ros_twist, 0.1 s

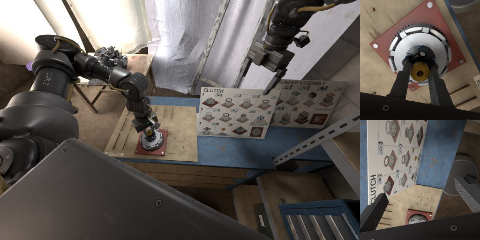R 590 -66 402, 0 0 -100, -71 -70 0, 110. L 368 323 122, 0 0 -100, -89 45 0, 29. Base. Head 24 52. Camera 119 31 671, 56 25 -79, 41 -91 0

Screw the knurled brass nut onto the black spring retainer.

right_twist: {linear: {x: 0.000, y: 0.000, z: 0.000}, angular: {x: 0.00, y: 0.00, z: 0.00}}
right_gripper: {position: 0.110}
left_twist: {linear: {x: 0.003, y: 0.001, z: -0.002}, angular: {x: 0.00, y: 0.00, z: -2.05}}
left_gripper: {position: 0.000}
cmd_vel: {linear: {x: 0.000, y: 0.000}, angular: {z: 0.00}}
head: {pan: 0.00, tilt: 0.00}
